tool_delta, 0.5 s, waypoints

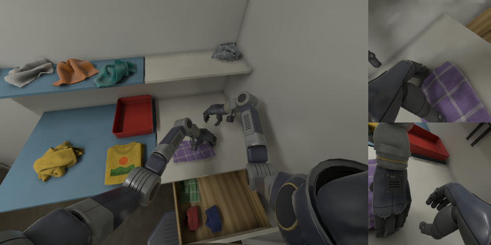R 150 615 477, -5 100 -1, -86 -3 51, 40, tips 15 19 124, 21 74 125, 4 74 125, -12 75 121, -28 76 109. L 114 718 388, 3 100 0, -98 3 -20, 96, tips 15 15 122, 21 -106 124, 4 -106 125, -13 -107 122, -28 -104 102. Base. Head -10 52. Camera 1491, 0 79 61, 100 0 0

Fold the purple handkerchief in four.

R500500500500500500499t500500500i500500500m500500500r500500500l500501499 L500495501501500500493t500494502i500500500m500500500r500500500l500500500 B500500500
